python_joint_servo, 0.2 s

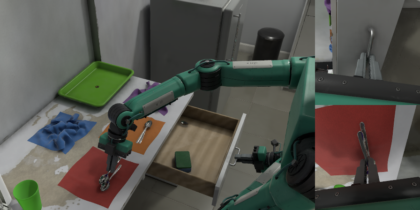R joints 82 -10 -93 48 -86 64 -35, 684 217 804, 6 36 -93, -100 1 -6, 5. L joints 25 -6 -111 97 -44 -115 6, 280 -151 667, 94 0 -34, -34 0 -94, 8. Torso joints 538. Base. Camera 235 839 1692, 31 -72 -62, -92 -40 1
right.servo_j([1.432, -0.174, -1.621, 0.834, -1.503, 1.111, -0.603])
right.gripper.move(0.005)
left.servo_j([0.436, -0.111, -1.941, 1.697, -0.771, -2.002, 0.097])
left.gripper.move(0.008)
torso.move(0.538)
base.move(0.000, 0.000, 0.000)

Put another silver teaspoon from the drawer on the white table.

right.servo_j([1.414, -0.180, -1.627, 0.819, -1.509, 1.097, -0.613])
left.servo_j([0.437, -0.111, -1.943, 1.698, -0.768, -1.994, 0.096])
left.gripper.move(0.000)
